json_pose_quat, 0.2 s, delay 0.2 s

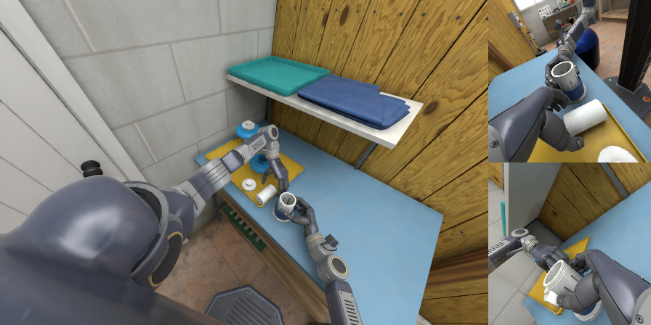R 465 72 72, 10 99 -9, 99 -10 0, 53, tips 16 12 124, 21 80 125, 4 81 125, -11 85 121, -27 80 109. L 520 166 51, -28 8 -96, 27 96 0, 70, tips 15 -4 125, 21 -89 125, 4 -89 125, -13 -89 122, -27 -89 109. Base. Camera 102 43 648, 59 37 -72, 53 -85 0
{"right": {"position": [0.465, 0.072, 0.072], "rotation": [0.452, -0.548, -0.494, -0.502], "gripper": 0.053, "thumb": [0.016, 0.012, 0.124], "index": [0.021, 0.080, 0.125], "middle": [0.004, 0.081, 0.125], "ring": [-0.011, 0.085, 0.121], "little": [-0.027, 0.080, 0.109]}, "left": {"position": [0.520, 0.166, 0.051], "rotation": [0.147, -0.136, -0.979, -0.019], "gripper": 0.070, "thumb": [0.015, -0.004, 0.125], "index": [0.021, -0.089, 0.125], "middle": [0.004, -0.089, 0.125], "ring": [-0.013, -0.089, 0.122], "little": [-0.027, -0.089, 0.109]}, "base": [0.000, 0.000, 0.000]}

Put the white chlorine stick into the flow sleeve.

{"right": {"gripper": 0.038, "thumb": [0.016, 0.051, 0.114], "index": [0.021, 0.061, 0.122], "middle": [0.005, 0.069, 0.123], "ring": [-0.011, 0.079, 0.121], "little": [-0.027, 0.077, 0.109]}, "left": {"position": [0.520, 0.166, 0.036], "rotation": [0.146, -0.136, -0.980, -0.019], "middle": [0.004, -0.090, 0.125], "little": [-0.027, -0.091, 0.109]}}
